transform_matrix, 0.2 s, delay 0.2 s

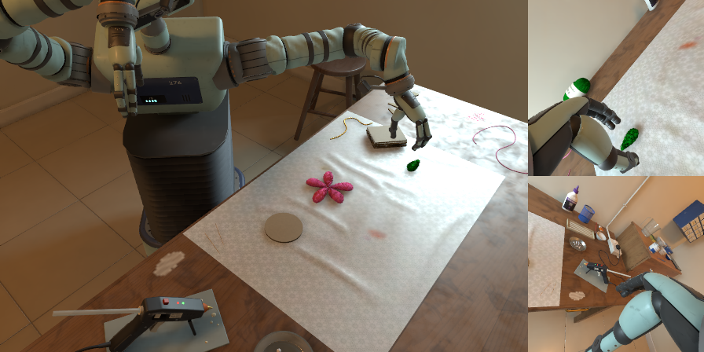R 542 23 283, 0 0 -100, 100 0 0, 81, tips 13 -10 103, 18 89 104, 3 90 105. L 426 584 73, 0 -1 -100, -77 -64 0, 47, tips 13 -10 105, 17 -69 105, 4 -69 106. Camera 1184 210 650, -75 4 -66, 6 100 0
right matrix: -0.001 1.000 -0.001 0.542 1.000 0.001 -0.002 0.023 -0.002 -0.001 -1.000 0.283; gripper: 0.081; thumb: 0.013 -0.010 0.103; index: 0.018 0.089 0.104; middle: 0.003 0.090 0.105
left matrix: 0.636 -0.772 0.002 0.426 -0.772 -0.636 -0.007 0.584 0.007 0.003 -1.000 0.073; gripper: 0.047; thumb: 0.013 -0.010 0.105; index: 0.017 -0.069 0.105; middle: 0.004 -0.069 0.106

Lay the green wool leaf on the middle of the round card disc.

right matrix: -0.001 1.000 -0.001 0.541 1.000 0.001 -0.001 0.023 -0.001 -0.001 -1.000 0.283
left matrix: 0.717 -0.697 -0.002 0.429 -0.697 -0.717 0.003 0.603 -0.004 -0.001 -1.000 0.067; gripper: 0.030; thumb: 0.013 -0.015 0.105; index: 0.017 -0.063 0.105; middle: 0.004 -0.065 0.105
